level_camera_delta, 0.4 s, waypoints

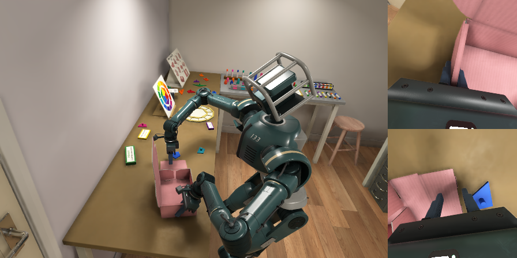R -90 893 1114, 0 100 -8, -14 8 99, 46. L -28 889 742, -53 84 -8, -16 0 99, 9. Base. Camera 916, 2 52 85, 100 -5 0

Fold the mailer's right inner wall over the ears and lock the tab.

R503509494500500500500 L499504499499499502496 B500500500
